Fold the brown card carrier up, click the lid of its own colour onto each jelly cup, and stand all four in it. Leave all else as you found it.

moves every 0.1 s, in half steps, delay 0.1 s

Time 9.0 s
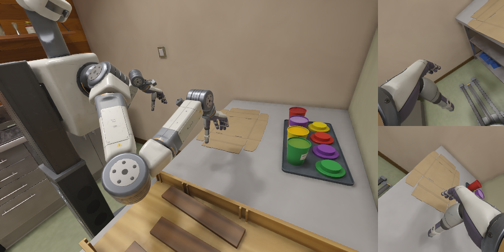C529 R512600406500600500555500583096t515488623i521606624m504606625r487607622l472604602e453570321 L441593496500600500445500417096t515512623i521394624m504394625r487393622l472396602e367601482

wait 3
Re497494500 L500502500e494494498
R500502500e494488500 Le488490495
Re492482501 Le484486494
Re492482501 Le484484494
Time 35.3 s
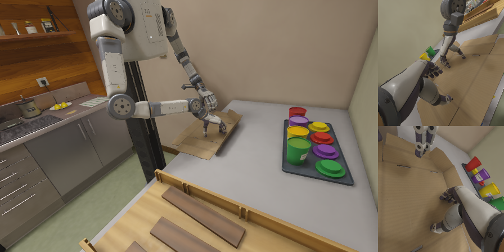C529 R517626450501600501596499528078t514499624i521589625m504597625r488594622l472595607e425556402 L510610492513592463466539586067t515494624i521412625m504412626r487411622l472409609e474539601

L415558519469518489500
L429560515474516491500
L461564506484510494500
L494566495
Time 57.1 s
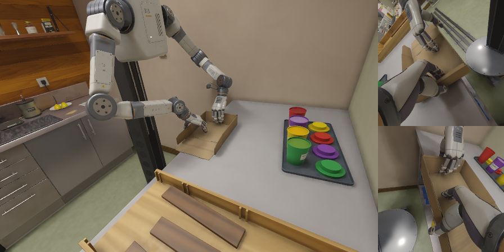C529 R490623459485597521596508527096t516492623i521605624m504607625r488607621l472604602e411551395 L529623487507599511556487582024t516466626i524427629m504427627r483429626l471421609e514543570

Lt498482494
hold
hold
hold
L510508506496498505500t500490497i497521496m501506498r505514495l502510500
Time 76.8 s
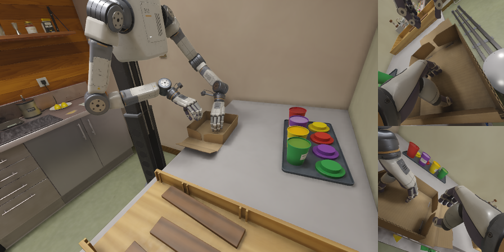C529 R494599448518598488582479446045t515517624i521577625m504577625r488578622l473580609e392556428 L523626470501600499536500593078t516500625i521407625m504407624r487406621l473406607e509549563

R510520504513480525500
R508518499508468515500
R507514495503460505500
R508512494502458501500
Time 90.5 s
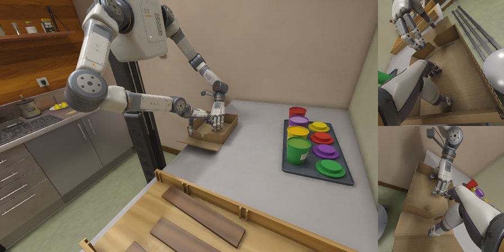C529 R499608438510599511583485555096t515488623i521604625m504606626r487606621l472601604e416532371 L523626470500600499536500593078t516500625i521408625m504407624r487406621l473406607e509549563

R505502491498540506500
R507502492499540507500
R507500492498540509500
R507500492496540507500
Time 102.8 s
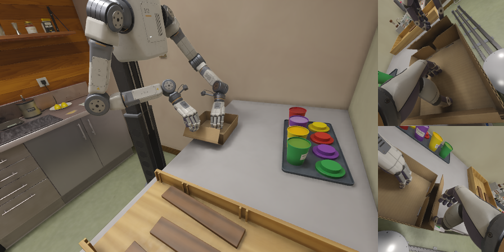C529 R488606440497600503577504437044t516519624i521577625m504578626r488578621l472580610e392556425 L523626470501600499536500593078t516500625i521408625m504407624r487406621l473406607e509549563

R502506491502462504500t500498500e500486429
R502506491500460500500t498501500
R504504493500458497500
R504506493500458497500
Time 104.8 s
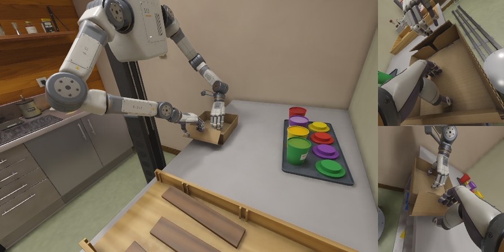C529 R490610432520597516581475552045t515516625i521576626m504578626r488578621l472580610e408526368 L523626470501600499536500593078t516501625i521408625m504407624r487406621l473406607e509549563

R512514492522476477500
R512514492522476477500i500504500
R512514495522474477500i500504500
R511514496522474477500
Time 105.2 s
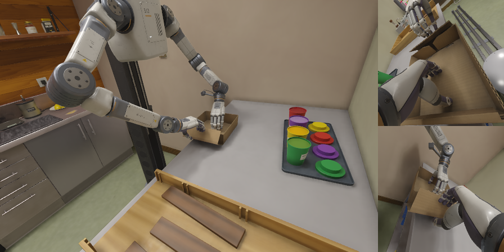C529 R492612431531589533567455559046t515516625i521578625m504578626r488578621l472580610e419523364 L523626470501600499536500593078t516501625i521408625m504407624r487406621l473406607e509549563

R513514498521474479500
R513514500521476479500i500502500
R514514502522474477500i500501500
R511512502517480483500
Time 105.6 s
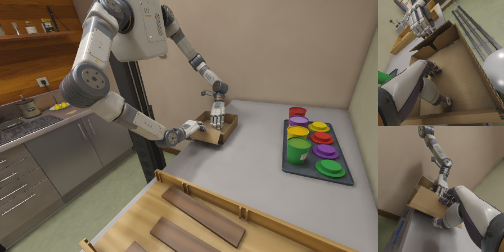C529 R493613431537578551548437561047t515516625i521579625m504578626r488578621l472580610e427527367 L523626470501600499536500593078t516501625i521408625m504407624r487406621l473406607e509549563

R509508502511488491500
Ri500498500m500501500
hold
R506504502i500498500
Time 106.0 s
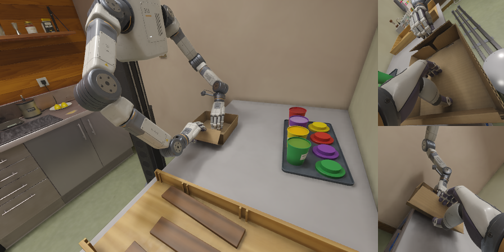C529 R494614431538572559539430560046t515516625i521578625m504576625r488578621l472580610e429530369 L523626470501600499536500593078t516501625i521408625m504407624r487406621l473406607e509549563

hold
R507506501m500502501
R509512505i500499500
R511518512499500502500
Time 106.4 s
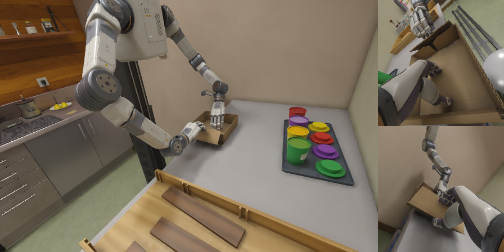C529 R494614431538572558539430560046t515516625i521578625m504577625r488578621l472580610e430530369 L523626470501600499536500593078t516501625i521408625m504407624r487406621l473406607e509549563

R516514519497500503500m500502501
R519504524496500505500
R522492524488500508500
R522488524481500513500
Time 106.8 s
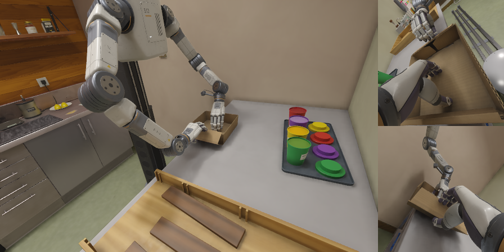C529 R495616435537573557540432561047t515515625i521577625m504577625r488578621l472580610e431531370 L523626470501600499536500593078t516501625i521408625m504407624r487406621l473406607e509549563

R517490517485500511500
Rt500503499
Rt500504499m501502500
R507502501m501501500
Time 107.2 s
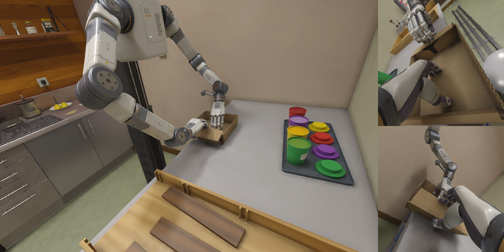C529 R497614437533579551544439566049t515514624i521577625m504578626r488578621l472580610e431528368 L523626470501600499536500593078t516501625i521408625m504407624r487406621l473406607e509549563

Rt500504500
Ri500499500r500495500l500496500
Rt500507500i500497500m499498500l500494500
Rt501511498i500495499m499497499
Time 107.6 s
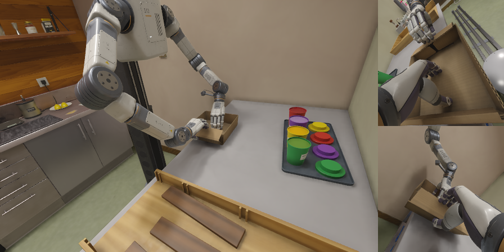C529 R497614437533579551544439566048t515515624i521577625m505579625r488575621l472578610e431528368 L523626470501600499536500593078t516501625i521408625m504407624r487406621l473406607e509549563

Rt501512498i500495499m500496499
Rt501510499r500498500l500499500
Rt500505500i500498500m500498500l500498500
R510500506493500505500t500503500i500499500m500499500
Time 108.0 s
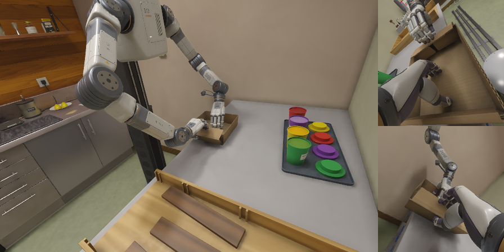C529 R497614437533579551544439566040t515520624i521573625m504576625r488572621l472574610e431528368 L523626470501600499536500593078t516501625i521408625m504407624r487406621l473406607e509549563

R517494517485500511500t500501500i500500501
R522490527477500514500t500501500i500501500
R525490532476500516500t500501500i500501500
R526494531474500517500t500501500i500501500m500501500
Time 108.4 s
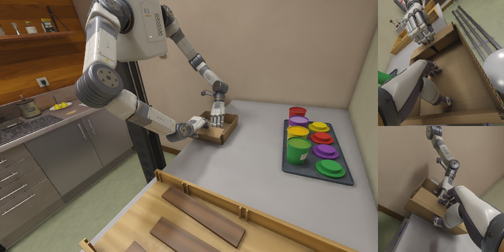C529 R499613440528586543547449572042t515518624i521574625m504575625r488571621l472572610e435525366 L523626470501600499536500593078t516501625i521408625m504407624r487406621l473406607e509549563

R523500528474500517500t500501500
R519508521474500517500
R514514512474500517500t500501500i500501500
R510520506473498519500
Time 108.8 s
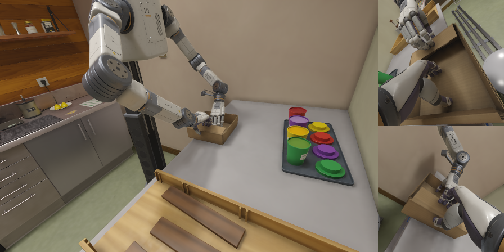C529 R502613444518594528552467579044t515517624i521575625m504576625r488571621l472572610e445520365 L523626470501600499536500593078t516501625i521408625m504407624r487406621l473406607e509549563

R507524504470498519500
R507520501474500517500m500500501
Rr500499500
R505508497
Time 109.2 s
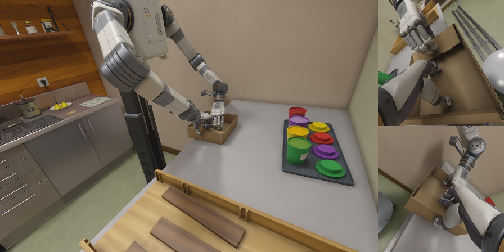C529 R502616445507599511554487583043t515518624i521575625m504576625r488571621l472572610e458515367 L523626470501600499536500593078t516500625i521408625m504407624r487406621l473406607e509549563

hold
Rt500499500i500502500m500501500r500507500l500507500
Rm500501501r500509500
R504508498499500502500r500507500
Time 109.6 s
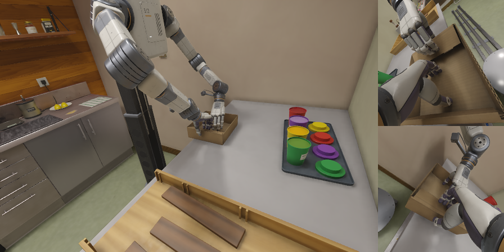C529 R502616444507599510554488583044t515517624i521576625m504577625r488575621l472576610e458515367 L523626470501600499536500593078t516500625i521408625m504407624r487406621l473406607e509549563

R503514497492500506500r500502500
R501522496484500513500r500499500
R501528493478500516500
R502528491478500516500
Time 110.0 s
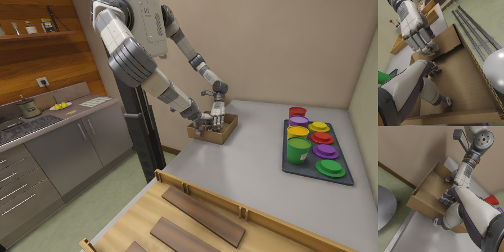C529 R501618444503600504555495584046t515517624i521577625m504578625r488578621l472579610e464513369 L523626470501600499536500593078t516500625i521408625m504407624r487406621l473406607e509549563

R502520491484500513500m499499500
R502510494492500506500
R503506497
Rm500498500
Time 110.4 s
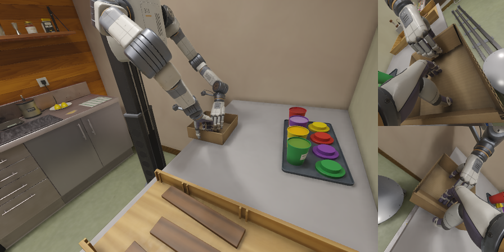C529 R501620443497600495555506584047t515517624i521578625m503579626r488578621l472579610e470511372 L523626470501600499536500593078t516500625i521407625m504407624r487406621l473406607e509549563

Ri500499501
R504512495496500505500m500497500
R501524490489500509500
R499528489487500510500
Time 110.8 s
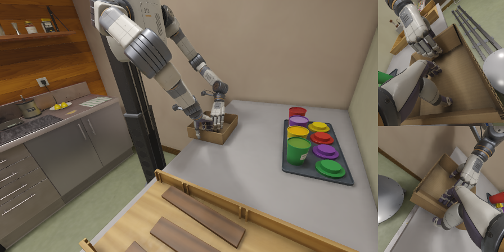C529 R500621442496600493554508584046t515517624i521578626m504578626r488578621l472579610e472511373 L523626470501600499536500593078t516500625i521407625m504407624r487406621l473406607e509549563

Ri500498500
Rm501498499
Ri500498499
hold
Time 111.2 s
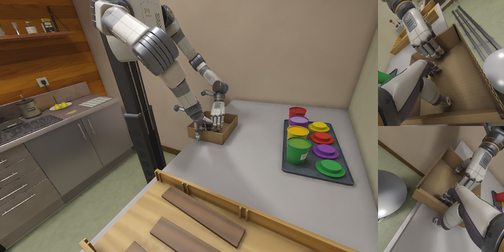C529 R500624441493599488554514583046t515517624i521578626m504577625r488578621l472579610e475511375 L523626470501600499536500593078t516500625i521407625m504407624r487406621l473406607e509549563

Rt501508500i500501499m500501500r500493500
Rt501516501i500501500r498493502
Rt502516501i500492501m499492502r497493502
Rt502515500i501493501m500492502r496493502
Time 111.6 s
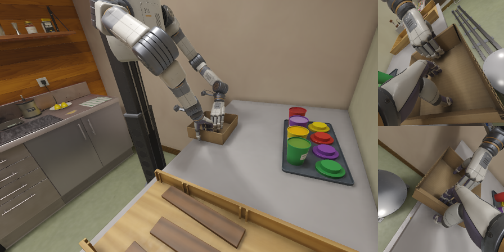C529 R500623441493599488554514583033t516530625i521578626m504577626r486575623l472579610e475511375 L523626470501600499536500593078t516500625i521407625m504407624r487406621l473406607e509549563

Rm500493501r497492502
Rt501506499r498492501
Rt500511496r500491500
Rt500512496r501491499
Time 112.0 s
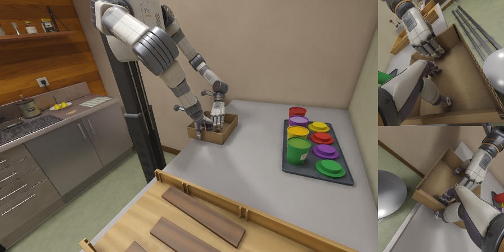C529 R500623442493599489554513583025t517535625i522575626m503575627r483573626l471578610e475511375 L523626470501600499536500593078t516500625i521407625m504407624r487406621l473406607e509549563

Rt500514495
Rt500517494
Rt499520493i499497500r501490499
Rt499522492
R504508493
hold
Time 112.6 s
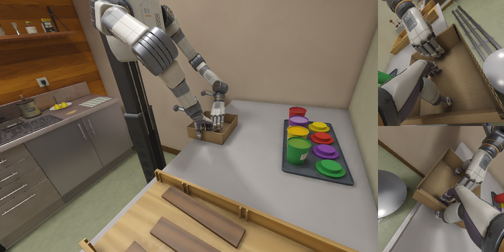C529 R500623442494599489553513584024t516536625i521576627m503575628r483573626l471578610e474511375 L523626470501600499536500593078t516500625i521407625m504407624r487406621l473406607e509549563

R505508494503502503500t500512495i500487497m501490496r505490495l502490499
R504508493510502498500t502525489i499480495m501487495l502488499
R504508493514502493500t504536481i499475493m501484495r504492496
R501506493516502490500t503537481i499478494m500487496r502489497
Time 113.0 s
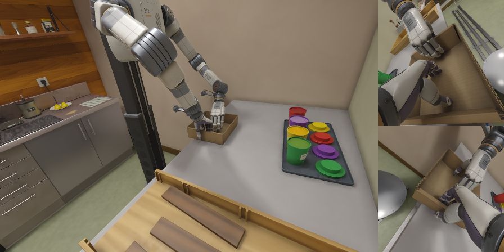C529 R500624441495600492554509584021t517536625i521572626m504573626r486571623l472568609e470513373 L523626470500600499536500593078t516500625i521407625m504407624r487406621l473406607e509549563

R501504493518502489500r501491497
R502504494519502490500t503535482
R504502495520502489500t504532483m501489496l500499500
R507502498520500489500
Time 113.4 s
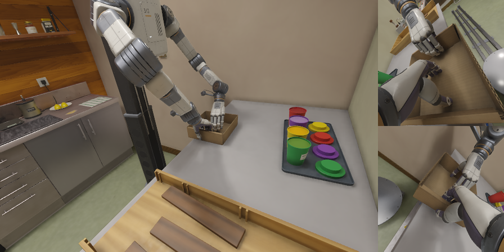C529 R499624440502600503554497584010t516543623i521568625m503568625r487568622l473567609e459517369 L523626470501600499536500593078t516501625i521408625m504407624r487406621l473406607e509549563

R509500502516500490500t504527485l501497500
R510500506510498495500t503525486r501496499l500499500
R510500506504496498500l500499500
R512498508503494500500
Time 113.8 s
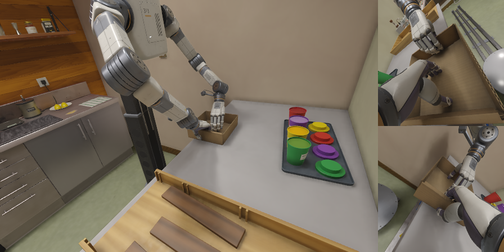C529 R498625439506599511553488584004t516546621i521564625m504565624r488565621l473566609e454519368 L523626470501600499536500593078t516501625i521408625m504408624r487406621l473406607e509549563

Rl500498500
hold
Rt503524487
hold
Rm500495498r500496499l501500500
Rt502524487 L501536514t499498500i500499500m500499501
Rl501499500 L501512508502500501500t499499500l500499499
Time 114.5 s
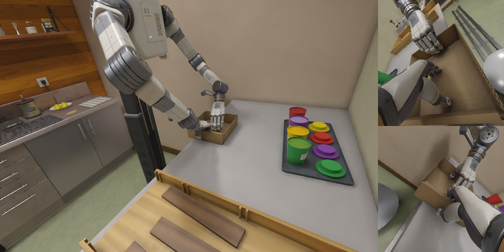C529 R499624439506599511552488585004t517546622i521564625m504565624r487564621l473566609e456519368 L523626470501600499536500593078t516501624i521408625m504408624r487406621l473406607e509549563

Rt502523487 L499482502500500500500t499500500i500498500m500498501r500499500l500498499
Rl500498500 L498442499t499502500i500498500m500498501r500498500l499497499
R506500502501500498500t502523488i500484494m500493497 L501402496i500498500
Rt501521489r500496499 L503386500499502502500m500499500l499497499
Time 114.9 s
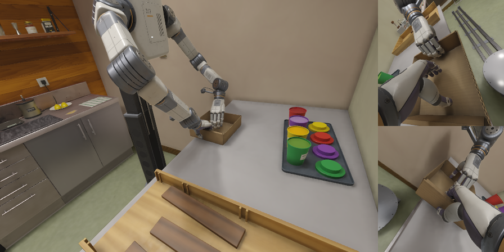C529 R500624441506599512551487585003t517547621i521566625m504565624r487564621l473564609e456519368 L523616470501600499536501593082t515502624i521405625m504405625r487405621l472404607e511547567

R497500497 L508392507496504502500
R509500492 L531426519488510508500
R523502486 L556466533478516513500
R541502477 L571494540473520516500
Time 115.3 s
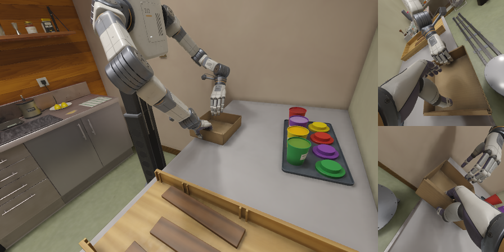C529 R501624439507599512551486585003t517547621i522566625m504565624r487563621l473564609e457519368 L528601472496600492541509591082t515502624i521405625m504405625r487404621l472403606e516541572

R546500471 L573504541470520516500
R542500473 L570506539470520516500
R532502478t500520490m501492497r501495498 L562504532471520515500
R519502487 L541502520
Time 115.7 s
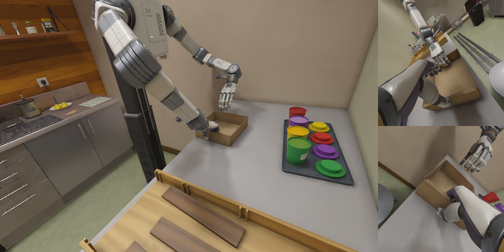C529 R509624434506599512551486585003t517547621i522566625m504565624r487563621l473564609e462516369 L541601479483595474550531581082t515502624i521405625m504405625r487404621l472403606e517540571

L518502507492506503500
hold
hold
hold
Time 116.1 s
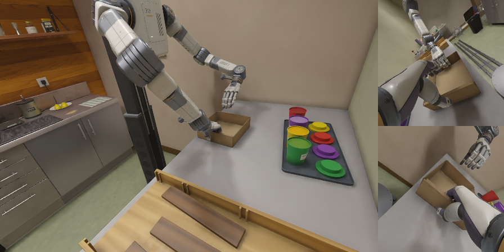C529 R510624434506599512551486585003t518547621i522566625m504564624r488563621l473564609e463515370 L543601480481594471552535578082t515502624i521405625m504405625r487404621l472403606e518540569

hold
Rt499520490
R497500497
R496500499 L499502502
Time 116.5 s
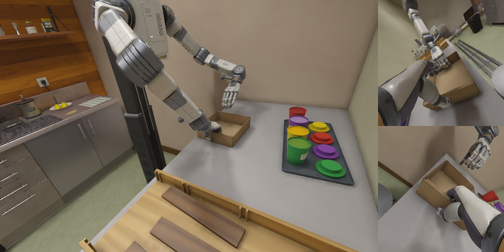C529 R510624433506599512551486585003t517547622i522566625m504564624r488563621l473564609e463515370 L543601480481594471552535578082t515502624i521405625m504405625r487404621l472403606e518540569

R496500499
hold
Rt498519490m500492496
hold
Rt498514493i499487496m500494497r500497499 Lt500494500i500507500m500506500r500506500l500505502
Rt499505498i500496499m500498499r500499500 L502504501499500502500t500488500i500513500m500512500r500512500l500511503
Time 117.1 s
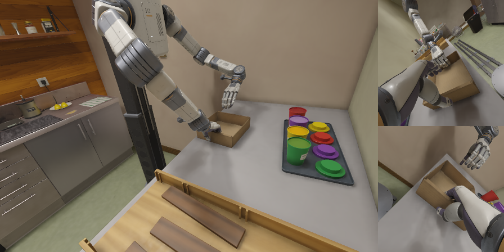C529 R510624433506599512551486585003t517547622i522566625m504564624r488563621l473564609e463515369 L543601480481594471552534578082t515502624i521405625m504405625r487405621l472404606e518540569

Rt500499500i500501500m500501500r500501500l500501500 L502510504497500503500t500488500i500513500m500512500r500512500
Rt500497500i500503500m500503500r500503500l500504500 L503512505t500489500i500512500m500512500r500512500l500514501
Rt500495500i500505500m500505500r500505500l500506500 L503514505496500502500t500490500i500512500m500512500r500512500l500512500
R500500503t498481502i500508500m500509501r500508500l500507500 L503512503495500503500t500490500i500510500m500511500r500511500l500510500
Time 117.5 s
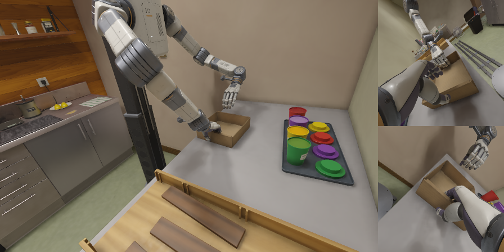C529 R510624433506599512551486585009t518544622i522569625m504567624r487565621l473566609e463515369 L543603481480593470551536578051t515488625i521422625m504421625r487420621l472420610e517541569

R500500503t498481502i500505500m500505501r500504500 L502514504495500503500t500490500i500505500m500505500r500505500l500504500
R502500504i499499500m500500501 L503512505496500502500t500499500r500503500l500503500
R503496503i499495500m500496500l499501500 L503512505496500502500t501488498i500508499m500505499
R504478498505500497500m500497500 L505512504495500503500t500496499i500502500m500502500
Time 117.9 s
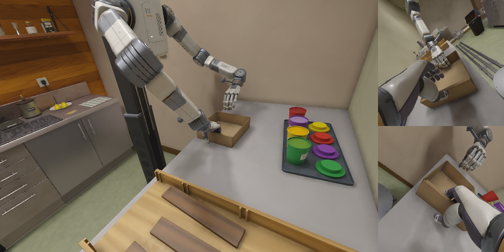C529 R510624434507599512551486585032t516526624i521573625m504572625r487570621l473572609e463516370 L544605482478592467551540577035t515479625i521429625m504428625r487428621l472427609e517542567

R505458494511500494500 L505512504t501485497i500507499m500505499r500501500
R505446488515502489500 L503512505497500503500t499503501i500497501m500499501
R503444487518502489500 L502512504497500503500m500499500
R495450485522504487500 L502512504495500503500
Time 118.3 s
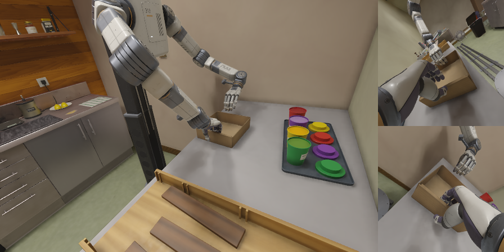C529 R511616433511598519551478583030t515525624i521570625m504570625r487570621l472572609e457512365 L544608483476590465550543575024t515471624i521433625m504431625r487430621l472428609e516543565

R492460482526506485500t500499500 L502512504495500503500i500498500m500499500
R484482478527506484500 L503512505496500502500
R487500475524504484500 L503512503496500502500
R489508482518502489500 L503508503
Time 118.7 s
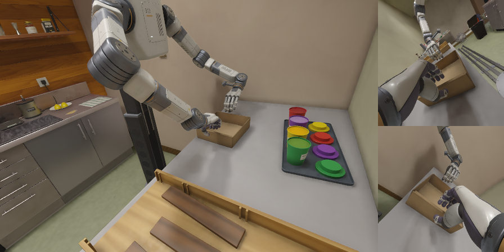C529 R510610430522592534550460576031t515524624i521570625m504570625r487570621l472572609e445516362 L545610483475589462549546574030t515476624i521430626m504430625r487430621l472428609e516544563

R495506490
R498502499504500498500
hold
hold
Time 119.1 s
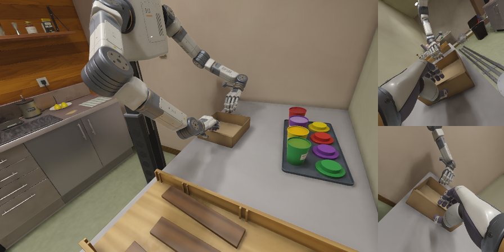C529 R509610428525588539549453574031t515524624i521570625m504570625r487570621l472572609e443518363 L545611484474588461549547573031t515476624i521430626m504430625r487430621l472428609e516544563

hold
hold
hold
R503506505498508499500 L517498493500508500500
